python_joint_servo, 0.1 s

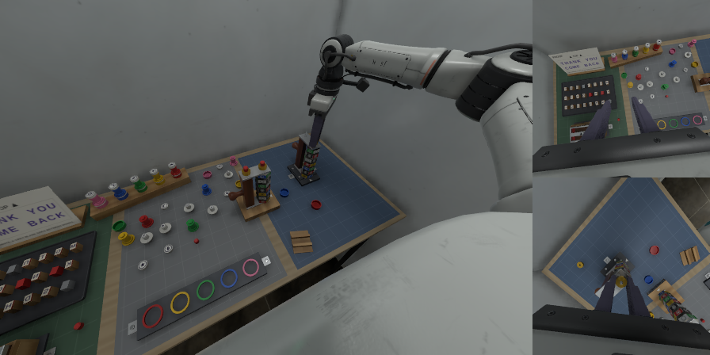R joints 101 55 -102 75 -83 89 163, 530 -400 987, 0 0 -100, -60 80 0, 24. L joints 126 73 -98 121 -83 93 48, 429 320 1135, 38 0 -93, 0 -100 0, 49. Torso joints 392. Base. Head -25 48. Camera 141 -33 1359, 61 -28 -74, -42 -91 0
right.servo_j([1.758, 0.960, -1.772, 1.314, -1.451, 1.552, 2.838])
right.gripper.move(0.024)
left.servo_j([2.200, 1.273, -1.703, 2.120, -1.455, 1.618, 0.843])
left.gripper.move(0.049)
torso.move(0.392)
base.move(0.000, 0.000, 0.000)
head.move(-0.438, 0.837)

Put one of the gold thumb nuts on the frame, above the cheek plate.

right.servo_j([1.757, 0.961, -1.773, 1.314, -1.453, 1.549, 2.837])
right.gripper.move(0.039)
left.servo_j([2.201, 1.274, -1.703, 2.121, -1.455, 1.618, 0.843])
head.move(-0.437, 0.837)
